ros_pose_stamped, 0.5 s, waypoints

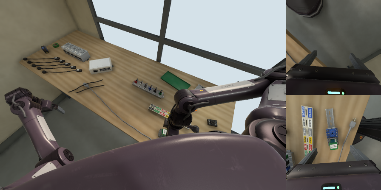R 235 -196 922, 2 2 -100, -87 49 0, 110. L 503 463 916, 0 0 -100, 0 100 0, 110. Base. Camera 122 -17 1537, 52 -13 -85, -24 -97 0
right_pose: {position: {x: 0.2355, y: -0.1963, z: 0.9221}, orientation: {x: -0.505, y: 0.863, z: 0.006, w: 0.013}}
right_gripper: {position: 0.1100}
left_pose: {position: {x: 0.5035, y: 0.4632, z: 0.9158}, orientation: {x: 0.000, y: -1.000, z: 0.000, w: 0.001}}
left_gripper: {position: 0.1100}
base: {forward: 0.0000, left: 0.0000, turn_left: 0.000}

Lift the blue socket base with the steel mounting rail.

right_pose: {position: {x: 0.2307, y: -0.2037, z: 0.9236}, orientation: {x: -0.515, y: 0.857, z: 0.001, w: 0.000}}
left_pose: {position: {x: 0.5031, y: 0.4635, z: 0.9157}, orientation: {x: 0.000, y: -1.000, z: 0.000, w: 0.001}}
base: {forward: 0.0003, left: 0.0001, turn_left: 0.000}
